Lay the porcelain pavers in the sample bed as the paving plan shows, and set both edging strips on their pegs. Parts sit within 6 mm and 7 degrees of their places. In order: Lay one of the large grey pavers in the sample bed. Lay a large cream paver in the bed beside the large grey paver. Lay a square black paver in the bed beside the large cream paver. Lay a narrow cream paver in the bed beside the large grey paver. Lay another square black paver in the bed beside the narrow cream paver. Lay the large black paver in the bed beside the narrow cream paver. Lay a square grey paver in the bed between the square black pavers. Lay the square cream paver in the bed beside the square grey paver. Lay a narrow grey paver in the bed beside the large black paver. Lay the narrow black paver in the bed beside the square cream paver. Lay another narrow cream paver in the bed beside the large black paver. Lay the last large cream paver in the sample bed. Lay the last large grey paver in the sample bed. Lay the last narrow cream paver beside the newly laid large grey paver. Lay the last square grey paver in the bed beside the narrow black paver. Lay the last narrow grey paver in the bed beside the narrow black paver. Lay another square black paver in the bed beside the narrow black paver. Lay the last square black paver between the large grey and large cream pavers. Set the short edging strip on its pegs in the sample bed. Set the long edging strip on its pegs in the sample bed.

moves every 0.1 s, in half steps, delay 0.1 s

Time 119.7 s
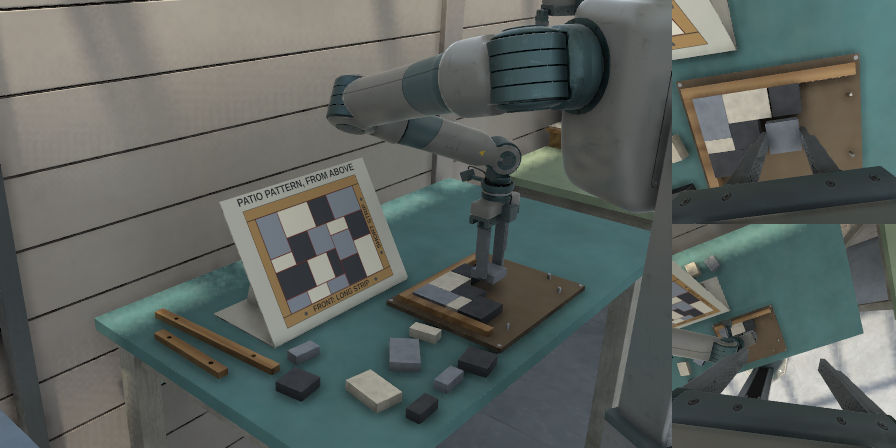C522 R626565640500600500594500534128e709512647 L589669610500600499568500573056e512570590

hold
hold
L499510496
L499524496
L497532497
L496532501
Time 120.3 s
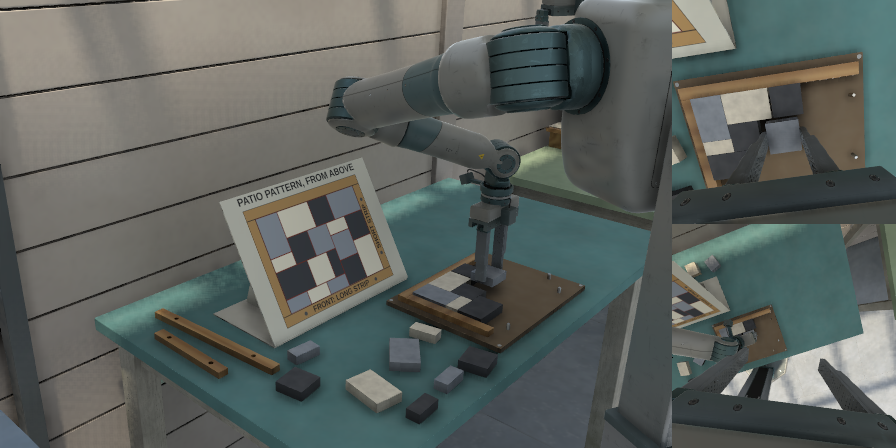C522 R626565640500600500594500534128e709512647 L589671610500600499568500573056e512571590

L495524503502500501500
L496520499
L499510497
hold
hold
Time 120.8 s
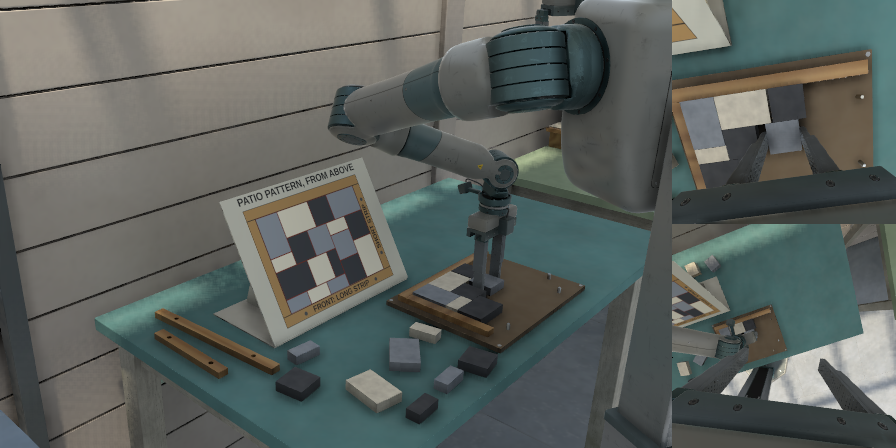C522 R626565640500600500594500534128e709512647 L588676611500600500568500573056e513575589

L501500498500500500510
L501500498500500500505
hold
hold
L499498497499500502500
L499494497494500506500
